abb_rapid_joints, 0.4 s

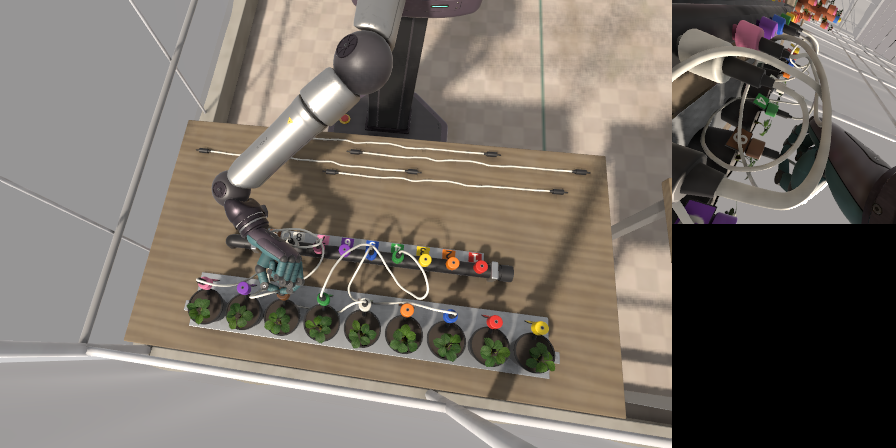R joints 7 96 -57 49 -28 -88 -14, 785 -163 142, 96 5 -29, -2 99 10, 0, tips 17 37 106, 20 52 108, 6 45 63, -10 43 56, -22 42 51. Torso joints 799. Base. Camera 865 17 909, -30 -11 -95, -15 99 -7
MoveAbsJ [7.0,96.3,-56.5,48.7,-28.4,-88.0,-14.3], vmax, fine, tool0;
g_MoveTo 0.0;
Set_thumb [17.2,37.4,106.1];
Set_index [19.7,52.0,107.6];
Set_middle [6.1,44.7,63.2];
Set_ring [-9.8,42.6,56.0];
Set_little [-22.0,41.8,51.2];
Set_torso [799.3];
Set_base [0.0,0.0,0.0];

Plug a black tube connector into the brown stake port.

MoveAbsJ [7.3,96.5,-56.6,48.0,-28.5,-87.6,-14.0], vmax, fine, tool0;
g_MoveTo 11.2;
Set_thumb [17.0,28.3,107.2];
Set_index [17.0,65.8,108.2];
Set_middle [6.2,43.9,70.4];
Set_ring [-9.7,40.6,64.9];
Set_little [-21.0,39.8,58.2];
